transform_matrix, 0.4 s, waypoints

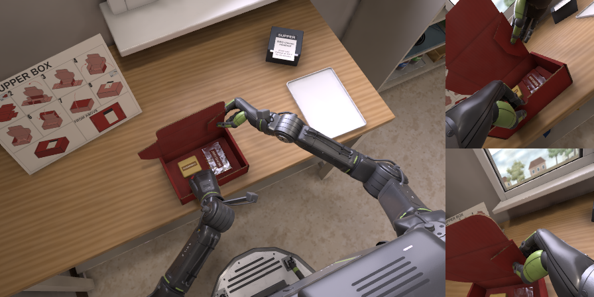R 592 -36 933, 22 83 -51, 97 -26 0, 2, tips 14 32 122, 22 47 124, 4 52 124, -12 63 121, -28 51 110. L 439 68 836, 14 -1 -99, -98 10 -14, 0, tips 15 -40 124, 22 -52 126, 5 -51 125, -12 -48 121, -28 -49 109. Base. Camera 148 166 1885, 34 -17 -92, -42 -91 1
right matrix: 0.132 0.966 0.222 0.592 0.491 -0.258 0.832 -0.036 0.861 -0.001 -0.508 0.933; gripper: 0.002; thumb: 0.014 0.032 0.122; index: 0.022 0.047 0.124; middle: 0.004 0.052 0.124; ring: -0.012 0.063 0.121; little: -0.028 0.051 0.110
left matrix: -0.100 -0.985 0.144 0.439 -0.995 0.099 -0.009 0.068 -0.005 -0.144 -0.990 0.836; gripper: 0.000; thumb: 0.015 -0.040 0.124; index: 0.022 -0.052 0.126; middle: 0.005 -0.051 0.125; ring: -0.012 -0.048 0.121; little: -0.028 -0.049 0.109
base: 0.000 0.000 0.000

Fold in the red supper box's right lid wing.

right matrix: 0.136 0.964 0.228 0.591 0.492 -0.265 0.829 -0.036 0.860 -0.001 -0.511 0.934; gripper: 0.001; thumb: 0.014 0.031 0.122; index: 0.022 0.048 0.124; middle: 0.003 0.053 0.124; ring: -0.012 0.065 0.121; little: -0.028 0.052 0.110
left matrix: -0.099 -0.986 0.132 0.437 -0.995 0.100 -0.002 0.070 -0.011 -0.131 -0.991 0.827; thumb: 0.017 -0.070 0.108; index: 0.019 -0.028 0.114; middle: 0.005 -0.045 0.123; ring: -0.011 -0.043 0.118
